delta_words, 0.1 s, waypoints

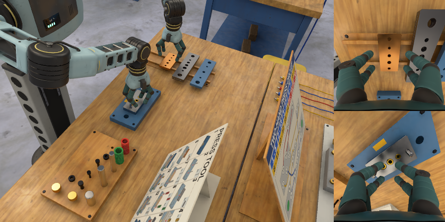R -55 742 715, 2 100 -6, 86 2 50, 22, tips 19 -19 131, 19 19 131, -19 19 131, -19 -19 131. L 69 741 1012, 0 100 0, 90 0 -43, 66, tips 19 41 131, 19 -41 132, -19 -41 131, -19 41 131. Camera 803, 5 74 67, 100 -7 0

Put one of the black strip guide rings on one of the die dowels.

R left 4 up 25 near 6 tipaway 0t500500500i500500500m500500500r500500499 L left 1 near 1 tipaway 0 open 1t500500500i500500500m500500500r500501501
